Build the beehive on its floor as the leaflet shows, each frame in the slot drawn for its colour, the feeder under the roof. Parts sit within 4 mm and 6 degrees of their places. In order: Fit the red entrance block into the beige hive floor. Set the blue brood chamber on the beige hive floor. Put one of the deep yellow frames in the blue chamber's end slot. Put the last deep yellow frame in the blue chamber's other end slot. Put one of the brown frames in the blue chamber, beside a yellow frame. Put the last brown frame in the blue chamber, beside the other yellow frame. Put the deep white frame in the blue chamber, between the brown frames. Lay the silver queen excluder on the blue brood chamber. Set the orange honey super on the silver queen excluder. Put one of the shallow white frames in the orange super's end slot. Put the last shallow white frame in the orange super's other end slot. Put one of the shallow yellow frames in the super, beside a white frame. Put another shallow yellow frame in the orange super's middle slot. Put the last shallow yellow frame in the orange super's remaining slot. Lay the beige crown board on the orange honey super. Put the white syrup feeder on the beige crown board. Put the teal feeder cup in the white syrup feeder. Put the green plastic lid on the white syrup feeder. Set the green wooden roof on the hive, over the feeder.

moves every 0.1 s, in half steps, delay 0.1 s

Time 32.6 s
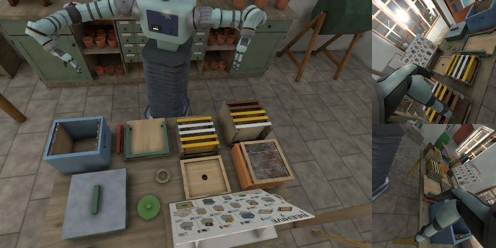C556 R362670450500600500589500454081t513490603i518589604m503590605e350640528 L574640444500600500525500597080t513510603i518411604m503411605e615625525

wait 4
R501496504
hold
hold
hold
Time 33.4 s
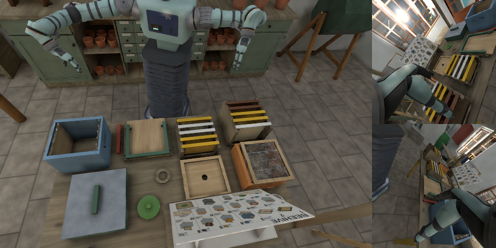C556 R362670450500600500589500454081t513490603i518589604m503590605e350640528 L574640445500600500525500597080t513510603i518411604m503411605e615625525

L501498501
L501502499500500503500
L503510497500502506500e500518494
L503518494500502508500e501534493
L500526489500504511500e500542486
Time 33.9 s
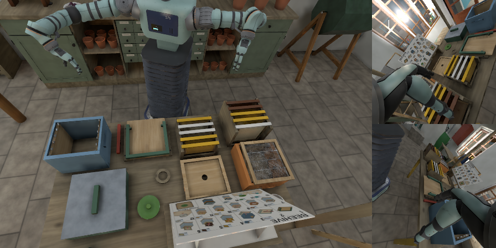C556 R362670450500600500589500454081t513490603i518589604m503590605e350640528 L574643443496600500525501597080t513510603i518411604m503411605e615629525

L494534483500506514500e500550480
L486542478502508518500e495560476
L474550472502514521500e491564466
L457554467502518521500e485574455
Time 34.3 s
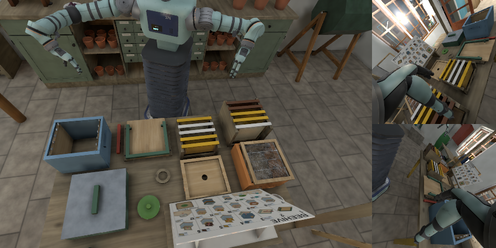C556 R362670450500600500589500454081t513490603i518589604m503590605e349640528 L570653438483598502532503595080t513510603i518411604m503411605e614641519

L437556461500522523500e477578441
L415558459500528523500e467578428
L389552456499534521500e457574416
L367544459496540518500e447564403
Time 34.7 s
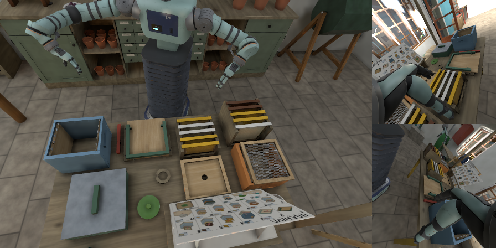C556 R362670450500600500589500454081t513490603i518589604m503590605e350640528 L555664430470595508548508588080t513510603i518411604m503410605e610654508

L348536466495546514500e437554396
L331524478493550513500
L323512492490552507500
L323504506487552502500e412504392
